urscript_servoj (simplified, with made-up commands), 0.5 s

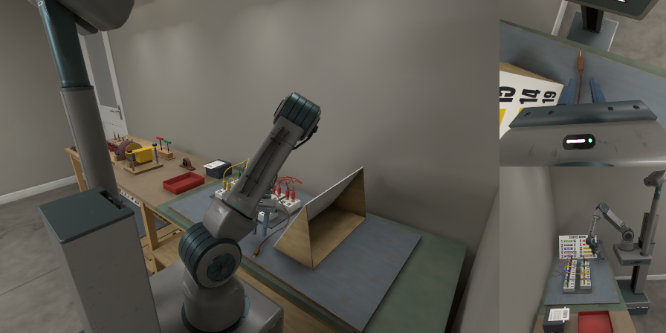R joints 14 43 48 117 -29 68 31, 370 133 66, -43 -23 -87, -40 92 -4, 27. Torso joints 488. Base. Camera -218 -409 629, 67 65 -36, 69 -72 -4
servoj([0.2361, 0.7430, 0.8434, 2.0405, -0.5125, 1.1838, 0.5474])
rq_move(193)
set_torso([0.488])
set_base([0.000, 0.000, 0.0000])

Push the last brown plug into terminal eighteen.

servoj([0.2369, 0.8037, 0.8264, 2.0204, -0.4753, 1.2838, 0.4885])
